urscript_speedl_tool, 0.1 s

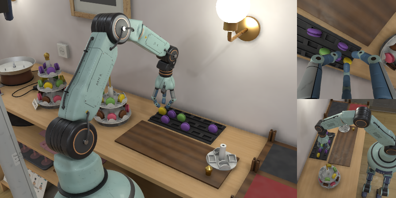R 61 694 1225, -5 100 2, -80 -5 60, 31, tips 0 -24 147, 20 12 147, -20 12 147. Base. Camera 1656, -1 48 88, 100 1 0

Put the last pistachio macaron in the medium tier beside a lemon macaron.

speedl(in_tool([-0.108, -0.105, 0.055, -0.08, 0.03, 0.75]), a=5)
rq_move(198)
set_thumb([0.000, 0.000, 0.000])
set_index([0.000, 0.000, 0.000])
set_middle([0.000, 0.000, 0.000])
set_base([0.000, 0.000, 0.00])
